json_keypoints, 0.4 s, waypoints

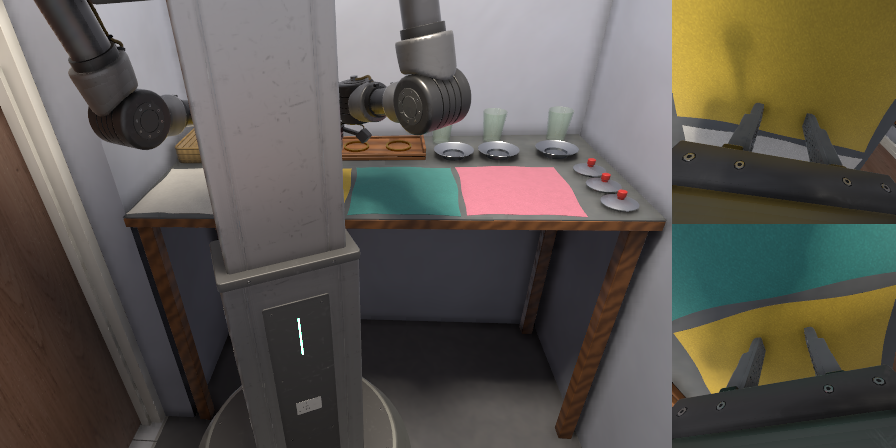R 260 -201 17, 0 0 -100, -91 42 0, 49. L 337 -37 16, 0 0 -100, -91 43 0, 49. Base. Camera -692 89 511, 82 -25 -52, -32 -95 -5
{"right": {"points": [260.0, -201.3, 136.7, 291.4, -215.9, 16.8, 228.9, -186.7, 16.7]}, "left": {"points": [336.7, -37.7, 136.2, 305.8, -22.8, 16.2, 368.3, -52.1, 16.3]}, "base": [0.0, 0.0, 0.000]}

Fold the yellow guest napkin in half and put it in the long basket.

{"right": {"points": [260.0, -201.5, 131.9, 291.5, -216.1, 11.9, 228.9, -187.0, 11.8]}, "left": {"points": [336.7, -37.6, 130.6, 305.8, -22.7, 10.5, 368.3, -52.0, 10.6]}}
